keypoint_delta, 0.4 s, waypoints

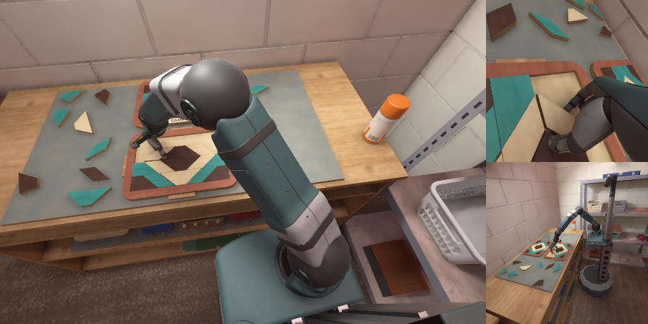R -303 670 471, 13 97 -19, -66 23 71, 30, tips 15 16 124, 15 78 126, 6 43 69. Base. Head -13 57. Camera 712, 0 84 54, 100 0 0

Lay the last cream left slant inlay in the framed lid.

R501500495503499495497501502t500500500i500499500m500500500 B500500500
